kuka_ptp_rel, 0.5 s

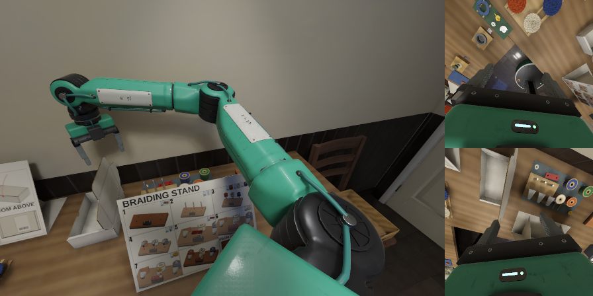R joints 101 33 -92 77 -82 97 -128, 690 -202 336, 0 0 -100, -13 -99 0, 89. L joints 113 51 -100 89 104 -98 38, 624 338 376, 0 0 -100, 0 -100 0, 110. Torso joints 734. Base. Head -53 35. Camera 110 -69 682, 49 -66 -58, -80 -60 0

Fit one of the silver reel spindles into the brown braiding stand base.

R: PTP_REL {A1 -3.38, A2 7.09, A3 -1.68, A4 2.00, A5 -2.53, A6 -3.57, A7 14.65}
R: GRIP(21.0)
L: PTP_REL {A1 -0.03, A2 -0.01, A3 -0.01, A4 -0.06, A5 0.00, A6 0.01, A7 -0.05}
